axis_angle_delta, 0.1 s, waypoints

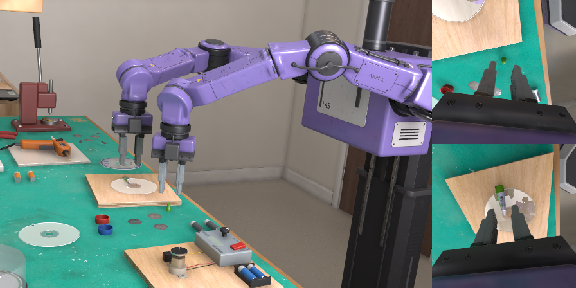R 644 -174 72, 1 4 -100, -99 16 0, 28. L 610 10 58, 0 0 -100, -86 50 0, 29. Camera 1169 1200 503, -47 -85 -24, -88 47 10

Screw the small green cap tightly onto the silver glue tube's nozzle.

right position: 0.1 0.1 -0.6
left position: 0.0 0.0 -0.6; rotation: -0.22 -0.23 -0.95 0.2
